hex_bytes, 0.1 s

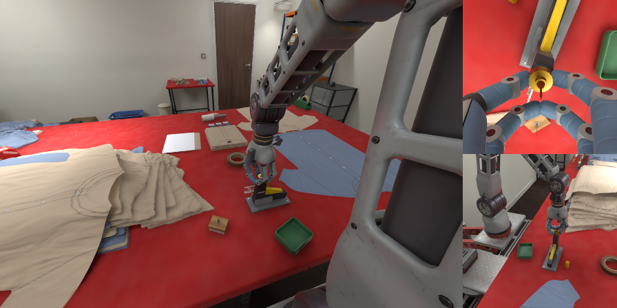R 93 380 417, 0 100 0, 61 0 -79, 18, tips 18 -16 146, 18 18 146, -18 5 142, -18 -5 142. Base. Camera 527, 0 55 83, 100 0 0

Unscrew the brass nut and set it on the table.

7FB82D7FF8007FD551F9B800800800800800800800800800800800800800800800
